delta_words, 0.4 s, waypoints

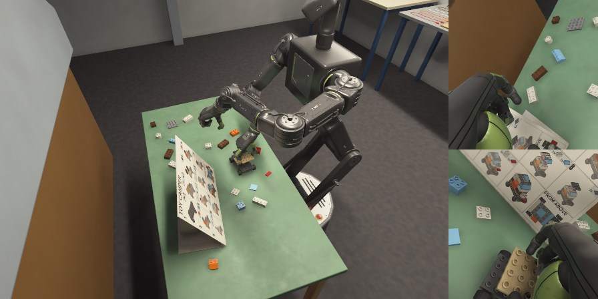R 61 946 916, 3 100 -7, -89 -1 -46, 36, tips 16 12 112, 15 81 112, 6 45 63, -10 43 56, -22 41 51. L -96 764 938, 1 100 1, 94 0 -34, 40, tips 15 -9 115, 15 -85 117, 7 -44 74, -10 -40 66, -21 -39 60. Base. Camera 1773, -3 69 72, 100 5 0

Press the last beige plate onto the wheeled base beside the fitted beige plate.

R right 3 down 32 near 19 cw 3 close 15t500511498i501489497m500500501r500500500l500500500 L right 0 open 1t500500500i500500500m500500499r500500500l499500499 B500500500
